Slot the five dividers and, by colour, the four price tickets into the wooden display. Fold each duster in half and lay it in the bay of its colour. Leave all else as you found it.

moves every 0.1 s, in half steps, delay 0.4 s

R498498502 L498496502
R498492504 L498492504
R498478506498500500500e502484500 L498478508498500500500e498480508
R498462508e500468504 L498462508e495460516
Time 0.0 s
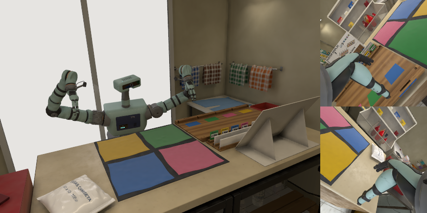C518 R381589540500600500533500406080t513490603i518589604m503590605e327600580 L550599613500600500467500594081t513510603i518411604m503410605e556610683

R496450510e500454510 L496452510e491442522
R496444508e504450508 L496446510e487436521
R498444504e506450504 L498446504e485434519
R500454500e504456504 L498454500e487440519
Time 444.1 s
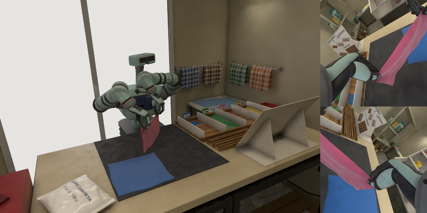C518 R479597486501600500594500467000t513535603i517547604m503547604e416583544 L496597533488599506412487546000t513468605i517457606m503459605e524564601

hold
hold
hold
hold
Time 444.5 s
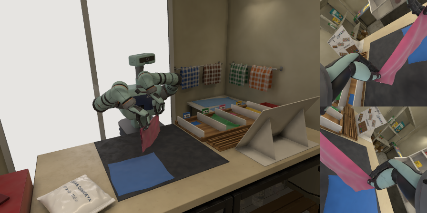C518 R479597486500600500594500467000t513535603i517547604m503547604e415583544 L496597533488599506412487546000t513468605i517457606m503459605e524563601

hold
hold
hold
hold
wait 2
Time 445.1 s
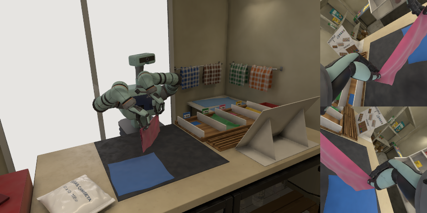C518 R479597486500600500594500467000t513535603i517547604m503547604e415583544 L496597533488599506412487546000t513468605i517457606m503460605e524563601

hold
hold
hold
hold
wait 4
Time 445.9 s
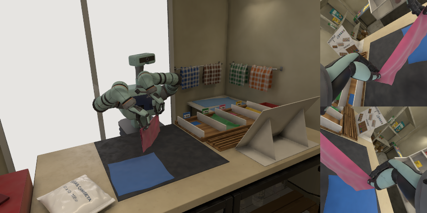C518 R479597486500600500594500467000t513535603i517547604m503547604e415583544 L496597533488599506412487546000t513468605i517457606m503460605e524563601

hold
hold
hold
hold
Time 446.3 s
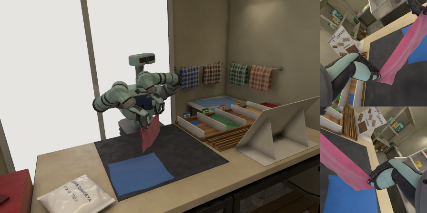C518 R479597486500600500594500467000t513535603i517547604m503547604e415583544 L496597533488599506412487546000t513468605i517457606m503460605e524563601

hold
B498503504
B491512517
B482525533
B476533545
B474536549
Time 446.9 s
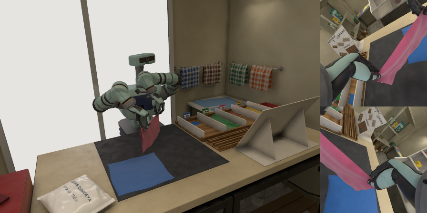C518 R479597486501600500595500467000t513535603i517547604m503547604e415583544 L496597533488599506412487546000t513468605i517457606m503460605e524563601

B477532544
B485521529
B494509513
B501505511
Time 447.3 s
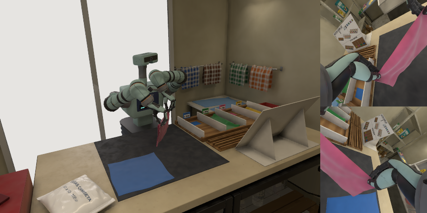C518 R505597502500600500598500478000t513535603i517547604m503547604e431582551 L516597550488599505408487536000t513468605i517457606m503460605e536563618

B505509520
B507516533
B509522545
B511527556
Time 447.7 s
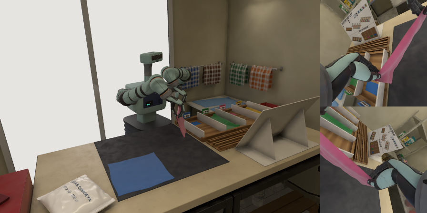C518 R521596516500600500599500485000t513535603i517547604m503547604e447583559 L529596565487599503405487529000t513468605i517457606m503460605e543564635

B513531564
B514534569
B514535572
B514535574
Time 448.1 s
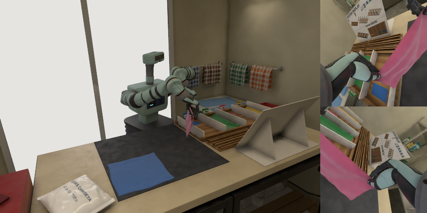C518 R548597523500600500600500497000t513535603i517547604m503547604e466582560 L550597573487599503402487517000t513468605i517457606m503460605e556563645

B514535572
B513533569
B512530562
B510526553
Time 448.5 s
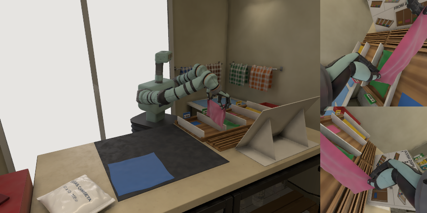C518 R595597548500600501598500518000t513535603i517547604m503547604e506583566 L586597597487599500401487496000t513468605i517457606m503460605e575563668

B508521542
B506514531
B504508518
L494498496502498500500
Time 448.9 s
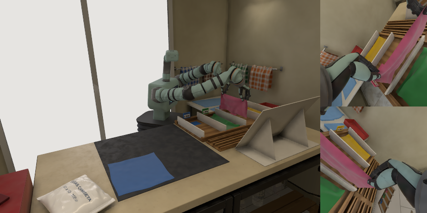C518 R634597583500600500593500538000t513535603i517547604m503547604e543583581 L615597629487599497404486476000t513468605i517457606m503460605e590563695

hold
hold
hold
hold
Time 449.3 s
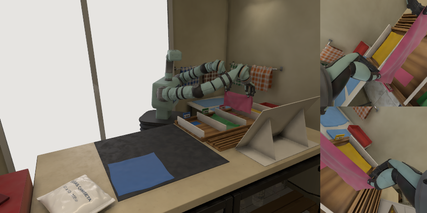C518 R647597598500600500589500545000t513535603i517547604m503547604e560583591 L624597642487599496406486468000t513468605i517457606m503460605e595563709

hold
hold
hold
hold
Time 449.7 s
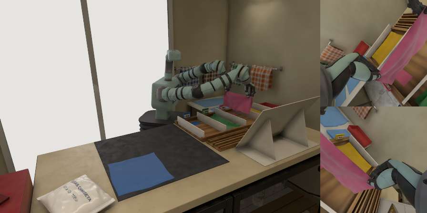C518 R646597596500600501589499545000t513535603i517547604m503547604e560583591 L623597641487599496406487468000t513468605i517457606m503460605e594563708

hold
hold
hold
hold
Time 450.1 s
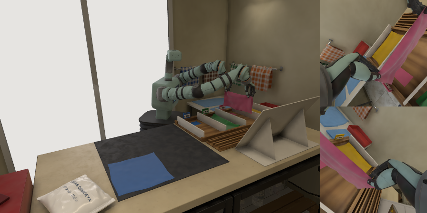C518 R646597597500600500589500545000t513535603i517547604m503547604e560583591 L624597641487599496406487468000t513468605i517457606m503460605e594563708

hold
hold
hold
hold
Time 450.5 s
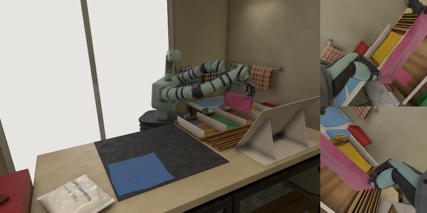C518 R646597597500600500589500545000t513535603i517547604m503547604e560583591 L624597641487599496406487468000t513468605i517457606m503460605e594563708

hold
hold
hold
hold
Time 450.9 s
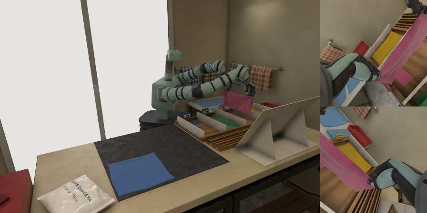C518 R646597597500600500589500545000t513535603i517547604m503547604e560583591 L624597641487599496406487468000t513468605i517457606m503460605e594563708

hold
hold
hold
hold
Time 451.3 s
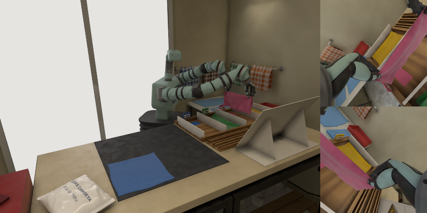C518 R646597597500600500589500545000t513535603i517547604m503547604e560583591 L624597641487599496406487468000t513468605i517457606m503460605e594563708

hold
hold
hold
hold
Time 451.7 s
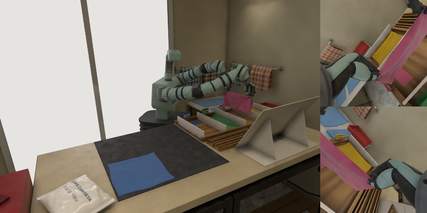C518 R646597597500600500589500545000t513535603i517547604m503547604e560583591 L624597641487599496406487468000t513468605i517457606m503460605e594563708

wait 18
R492496498 L494498500
R488498493 L490498494498500500500
R486498489500502500500 L488498491
R484498489 L486498491
R484498491 L486498491
R484498491 L486500491
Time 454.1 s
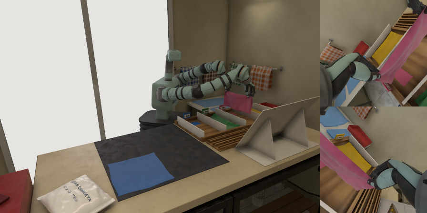C518 R645597596500600500589500545000t513535603i517547604m503547604e560583590 L623597641487599496406486468000t513468605i517457606m503460605e594563708

R484500491 L486500491
R484502491 L484500493
R482502493498502500500 L482502493
R478502493 L480504495
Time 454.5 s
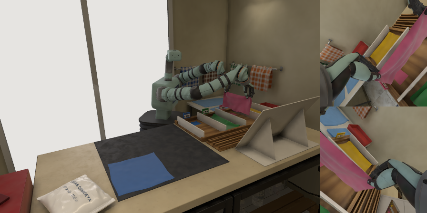C518 R643597593500600500590500544000t513535603i517547604m503547604e557584588 L621597638487599496406486468000t513468605i517457606m503460605e592564706

R478508493 L478508495
R478514495 L478514495
R480518495 L480518497
R484520497 L484522497
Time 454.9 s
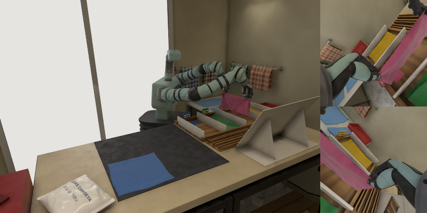C518 R639599590500600499590500544000t513535603i517547604m503547604e554585584 L618598635487599496406486468000t513468605i517457606m503460605e590564703

R488524497 L488526499
R490528500 L490528500
R490532500 L492532502
R492534500 L492534502
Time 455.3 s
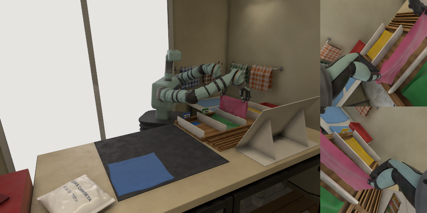C518 R635603588500600499590500543000t513535603i517547604m503547604e549588580 L614602633487599496406487468000t513468605i517457606m503460605e590565702

R498534502 L496534504
R504532506 L502534506
R515524513 L516522511
R525512517 L525512517500500498500
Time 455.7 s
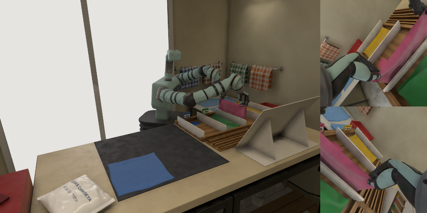C518 R633610587500600499590500543000t513535603i517547604m503547604e546592577 L612610632487599496406486468000t513468605i517457606m503460605e591568702

R531508519 L531510521500500496500
R531510519500500500500 L531510519502500494500
R527514517 L527514517502500494500
R523516515 L523516515500500494500
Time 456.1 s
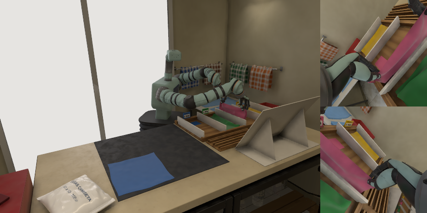C518 R636617588500600500590500544000t513535603i517547604m503547604e546596577 L614617633487599496406487468000t513468605i517457606m503460605e593571703

R521516515 L521518515500500496500e516526507
R521518513 L521518515502500496500
R521518513 L519518515502500496500
R519518515 L517518513500500496500
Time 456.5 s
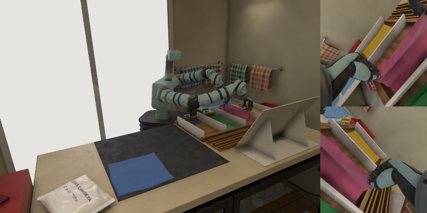C518 R643620592500600500590500544000t513535603i517547604m503547604e552597582 L621620637491600497406491468000t513468605i517457606m503460605e597573705

R515516513 L517518513500500496500
R516516511 L515516513502500494500
R514514511 L514514511
R512514511 L514514511500500496500
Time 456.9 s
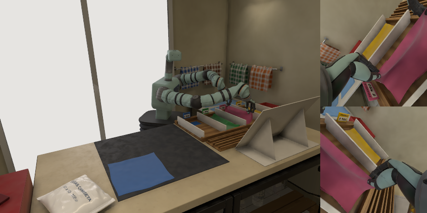C518 R648625594500600500590500544000t513535603i517547604m503547604e557599586 L626625639494600498406494468000t513468605i517457606m503460605e600577707

R510514508 L512514511500500496500
R508514508 L506516508
R506514506 L504516506500500498500
R504514506 L504514504
